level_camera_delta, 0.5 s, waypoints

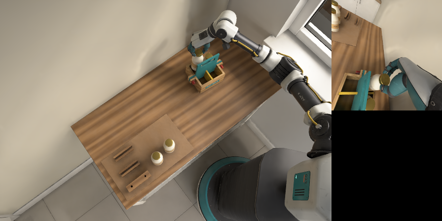R 138 1140 672, 1 100 0, -99 0 -15, 29, tips 15 22 125, 24 66 126, 6 65 126, -11 43 56, -22 42 50. Base. Camera 2170, -2 95 31, 100 2 0

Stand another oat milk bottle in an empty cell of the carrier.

R504529493499489500486t501529490i498485495m500485493r500500500l501498502 B500500500
